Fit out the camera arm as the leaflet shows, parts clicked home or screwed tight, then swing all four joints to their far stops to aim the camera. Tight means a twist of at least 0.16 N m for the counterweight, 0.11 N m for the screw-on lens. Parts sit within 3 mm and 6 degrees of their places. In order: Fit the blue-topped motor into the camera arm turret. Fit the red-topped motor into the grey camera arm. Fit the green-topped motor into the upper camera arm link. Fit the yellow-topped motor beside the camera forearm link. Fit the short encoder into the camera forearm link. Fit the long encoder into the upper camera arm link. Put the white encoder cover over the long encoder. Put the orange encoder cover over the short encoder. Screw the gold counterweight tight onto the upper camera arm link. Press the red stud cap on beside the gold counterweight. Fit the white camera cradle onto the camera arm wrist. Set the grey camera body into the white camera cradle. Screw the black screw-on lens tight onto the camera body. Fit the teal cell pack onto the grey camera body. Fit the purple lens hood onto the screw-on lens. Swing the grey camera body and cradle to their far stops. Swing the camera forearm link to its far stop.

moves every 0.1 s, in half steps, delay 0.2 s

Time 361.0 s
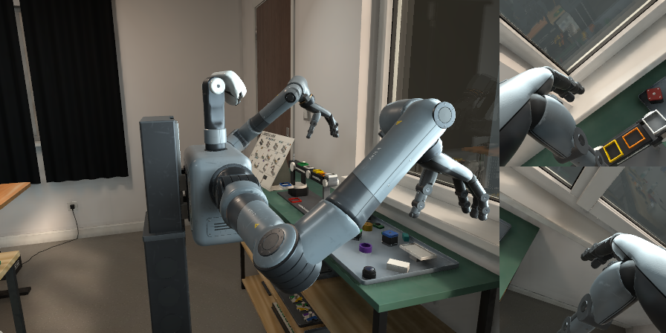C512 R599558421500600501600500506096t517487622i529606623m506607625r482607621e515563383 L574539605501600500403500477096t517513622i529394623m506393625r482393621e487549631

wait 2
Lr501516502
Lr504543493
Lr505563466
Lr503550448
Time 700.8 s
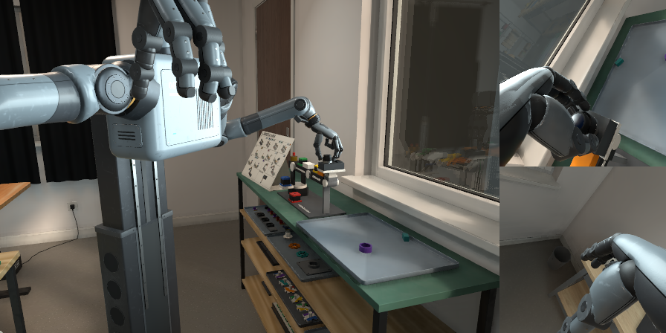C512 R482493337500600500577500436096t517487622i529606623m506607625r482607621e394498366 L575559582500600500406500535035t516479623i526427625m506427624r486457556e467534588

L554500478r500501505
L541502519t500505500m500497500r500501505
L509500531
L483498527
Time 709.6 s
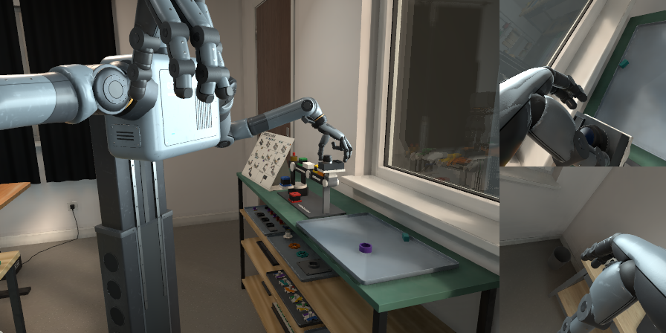C512 R481493337500600500577500436096t517487622i529606623m506607625r482607621e394498366 L582559583501600500406501534074t518501623i528410625m506410624r487459567e474535588

R491502492 L500496446t503498500
L527498476t504499500
R502500503 L538504513
L530504522
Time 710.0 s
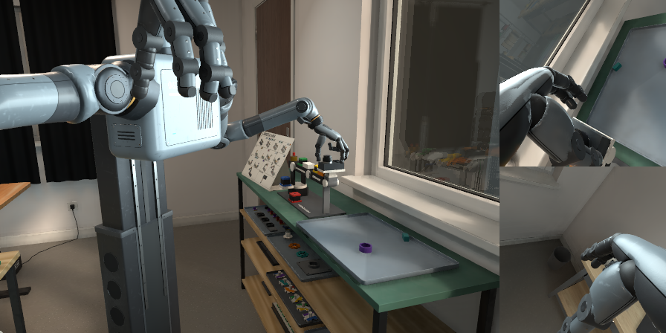C512 R481493337500600500577500436096t517487622i529606623m506607625r482607621e394498366 L578559575501600500406501535070t514496623i528410625m506410624r487459567e470536587

R504498505 L510502513
Lt496497501
hold
L502502506t495497501
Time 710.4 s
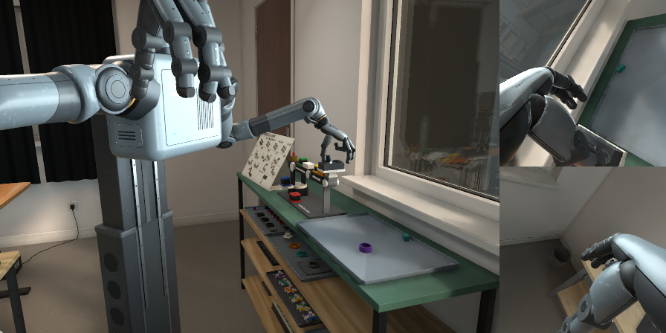C512 R481493337500600500577500436096t517487622i529606623m506607625r482607621e394498366 L583559577500600500406500535073t521499623i528410625m506410624r487459567e475536588

L499502518t495496500
L495504529t494496500
L498504540
L502502542t491495500
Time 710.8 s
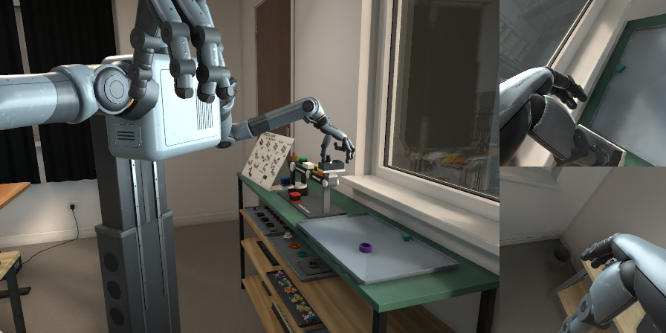C512 R481493337500600500577500436096t517487622i529606623m506607625r482607621e394498366 L583559577500600500406500535072t521498624i528410625m506410624r487459567e475536588

L491502530t490494499
L475502504t492493499
L477502462t499498500
L495498433t504502500
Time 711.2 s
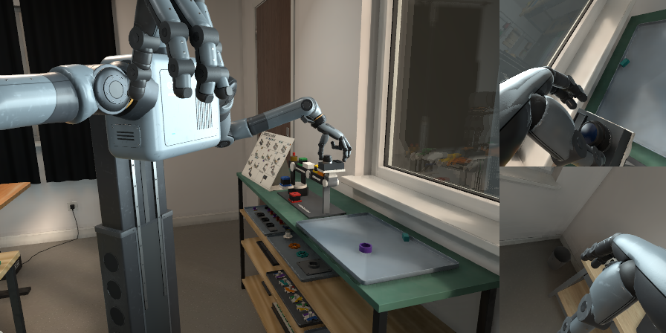C512 R481493337500600500577500436096t517487622i529606623m506607625r482607621e394498366 L581559584500600500406500535070t514496624i528410625m506410624r487459567e473535588

L518496458
L532498502t504502500
L524504530
L504504537
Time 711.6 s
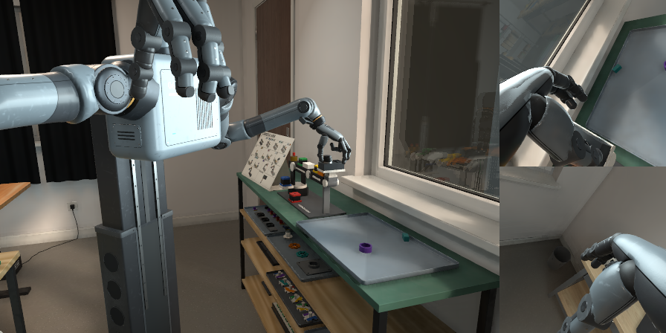C512 R481493337500600500577500436096t517487622i529606623m506607625r482607621e394498366 L580559575501600500406500535069t515495623i528410625m506410625r487459567e472536587

L498502540
L500502541
L486502534t491500500
R506496508 L474504518t489500500
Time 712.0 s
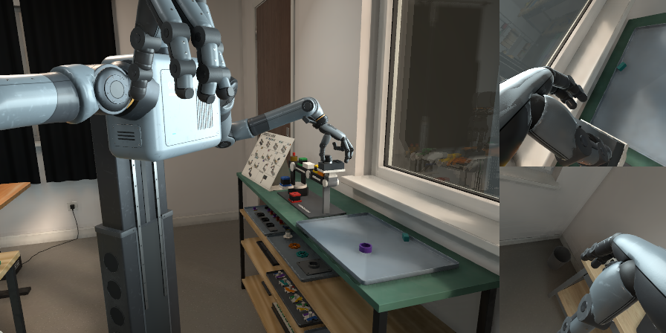C512 R481493337500600500577500436096t517487622i529606623m506607625r482607621e394498366 L582559579500600499406500535070t526496624i528410625m506410625r487459567e474535588

L481504469500502500500t492498500
R500500500 L498500433t498499500
L518498455
R497504493 L532498498t502500500
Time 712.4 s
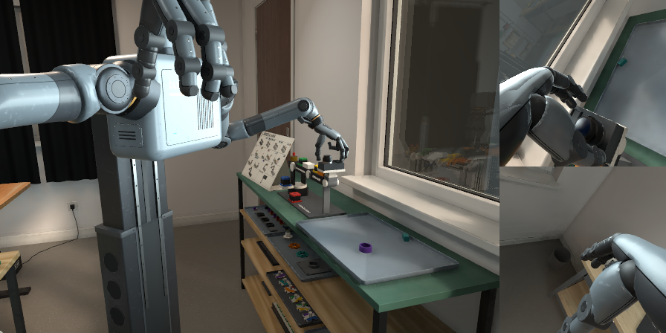C512 R482493338500600500577500436096t517487622i529606623m506607625r482607621e394498366 L578560581501600500406501535071t516497623i528410625m506409624r487459567e470536587

L523500525
L506502536
R502496509 L499502544
L499502544
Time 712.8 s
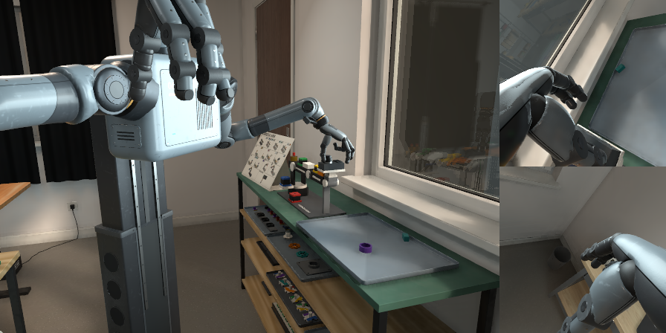C512 R481493336500600500577500436096t517487622i529606623m506607625r482607621e394498366 L582559577500600500406500535072t520498623i528410625m506410625r487459567e474536588

L487502531t492498500
L474502516t491495500
L477502503t495497500
Lt499499500
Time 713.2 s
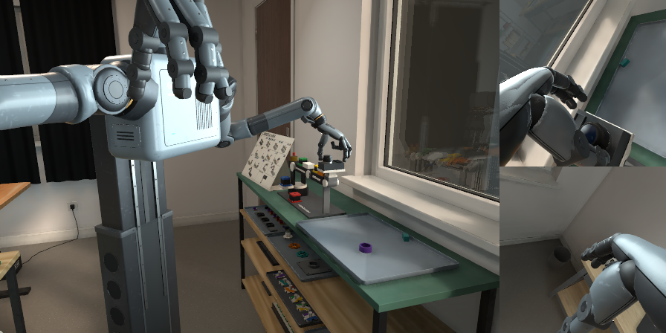C512 R481493337500600500577500436096t517487622i529606623m506607625r482607621e394498366 L581559583501600500406500534072t519498623i528410625m506410625r487459567e473535588

L493500498m500505500
Lt502501500m500505500
Lm500503500
Lm500502500
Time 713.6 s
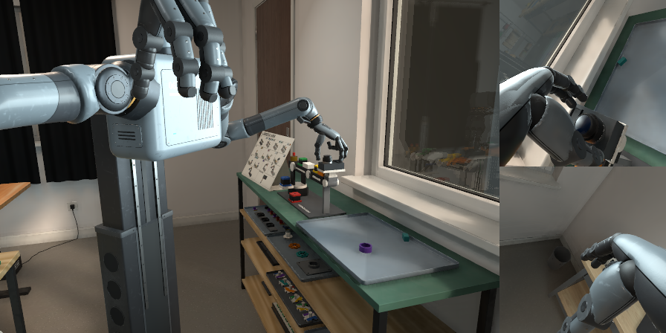C512 R482493337500600500577500436096t517487622i529606623m506607625r482607621e394498366 L578559584501600500406501535070t516496623i528410625m506408624r487459567e470535588

hold
L501504502
hold
R500500500
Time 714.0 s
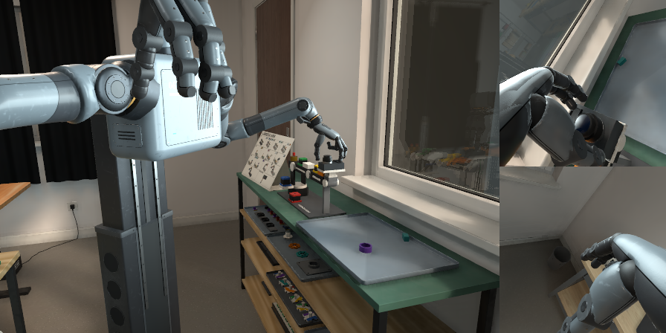C512 R482493338500600500577500436096t517487622i529606623m506607625r482607621e394498366 L578559584501600500406501535069t517496623i528410625m506411624r487459567e470535588

Lm500500501
hold
L498502501t500493500i499505500m500506500
L493502501t500488500i499511500m500511500
L490502500t500487500i499512500m500512500
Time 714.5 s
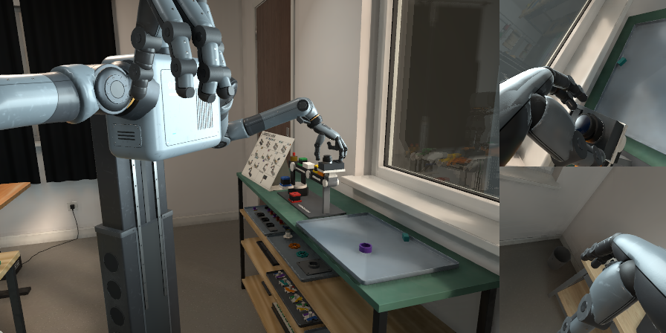C512 R481493337500600500577500436096t517487622i529606623m506607625r482607621e394498366 L578559584501600500406501535069t517496623i528410625m506411625r487459567e470535588

L490502500t500488500i499512500m500512500
L492500499t500490500i499512500m500501500
Lt500491500i499512500m500501499
Lt500499500i499509500
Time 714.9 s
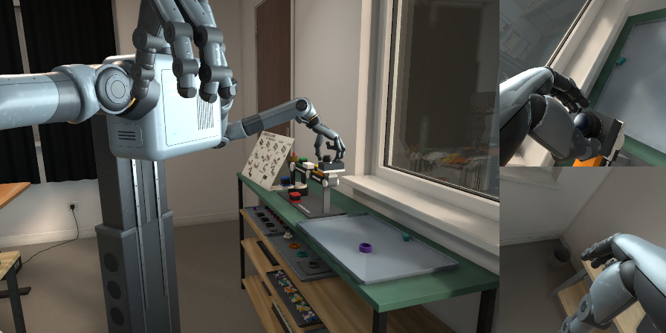C512 R482493337500600500577500436096t517487622i529606623m506607625r482607621e394498366 L577559584501600500406501535046t517482623i526424625m506416625r487459567e468535587

Lt500500499i500499499m500505499
Lt501498499i500499499m500507499r500500498
Lt501493499i500503499m500509500r500500497
L500500500500512500500t501492499i500505499m500507499
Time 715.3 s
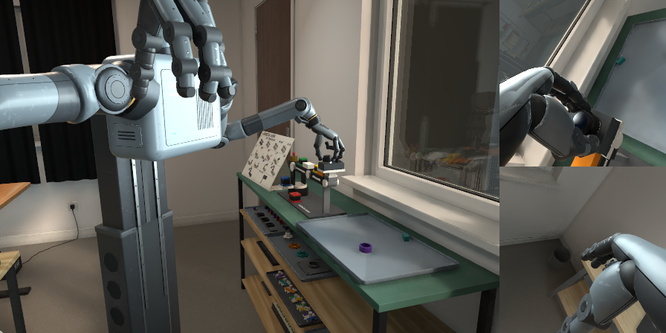C512 R482493337500600500577500436096t517487622i529606623m506607625r482607621e394498366 L576559584501600500406501535039t516479623i526430625m506418624r487459567e468535587

L500500500500532500500t501492499m500505499r500500497
L500500500498544501500t500491499i499507499m500504500r500500497
L500500500500546503500t499495499i500505499m500501500
L501500502500534500500t499494499i500506499m500501500r500500497
